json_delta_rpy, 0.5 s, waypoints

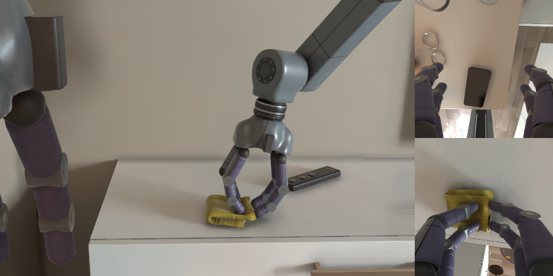R 381 -703 29, 18 3 -98, -98 -1 -18, 19, tips 22 -19 176, 22 19 176, -22 19 176, -22 -19 176. L 617 -13 276, 0 0 -100, 0 -100 0, 151, tips 22 88 176, 22 -88 176, -22 -88 176, -22 88 176. Camera 513 212 444, -5 -95 -29, -100 5 1

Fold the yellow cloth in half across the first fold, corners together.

{"right": {"position": {"x": 3.3, "y": 0.0, "z": 0.5}, "grip": 0.00, "thumb": {"thumb_x": 0.0, "thumb_y": 7.6, "thumb_z": 0.2}, "index": {"index_x": 0.0, "index_y": -8.9, "index_z": 0.2}, "middle": {"middle_x": 0.0, "middle_y": -7.2, "middle_z": 0.1}, "ring": {"ring_x": 0.0, "ring_y": 8.2, "ring_z": 0.1}}, "left": {"position": {"x": -0.1, "y": 0.1, "z": 0.1}}}
